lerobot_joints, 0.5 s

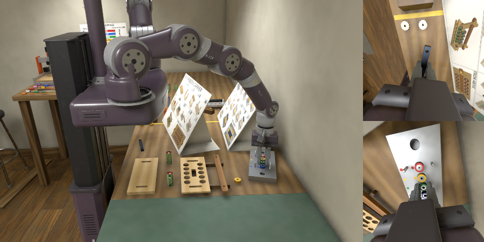R joints -26 80 22 40 0 37 -49, 511 29 900, 1 0 -100, 97 -26 1, 18. L joints 98 39 45 111 1 -15 -25, 27 414 968, -1 0 -100, 96 -27 0, 14. Torso joints 934. Base. Camera 193 -939 1488, 0 92 -39, 100 -2 -3
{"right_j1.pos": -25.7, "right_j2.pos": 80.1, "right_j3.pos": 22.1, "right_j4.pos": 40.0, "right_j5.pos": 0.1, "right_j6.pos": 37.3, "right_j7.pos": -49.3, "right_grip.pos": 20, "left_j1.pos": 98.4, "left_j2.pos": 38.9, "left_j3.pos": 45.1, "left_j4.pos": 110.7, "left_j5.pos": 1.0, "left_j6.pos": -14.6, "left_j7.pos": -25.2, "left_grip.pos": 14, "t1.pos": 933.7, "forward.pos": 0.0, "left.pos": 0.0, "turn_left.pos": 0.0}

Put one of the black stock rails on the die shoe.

{"right_j1.pos": -25.6, "right_j2.pos": 80.3, "right_j3.pos": 21.9, "right_j4.pos": 39.8, "right_j5.pos": 0.1, "right_j6.pos": 37.5, "right_j7.pos": -49.3, "right_grip.pos": 36, "left_j1.pos": 90.9, "left_j2.pos": 32.7, "left_j3.pos": 43.0, "left_j4.pos": 115.0, "left_j5.pos": 1.5, "left_j6.pos": -10.6, "left_j7.pos": -18.2, "left_grip.pos": 6, "t1.pos": 934.0, "forward.pos": 0.0, "left.pos": 0.0, "turn_left.pos": 0.0}
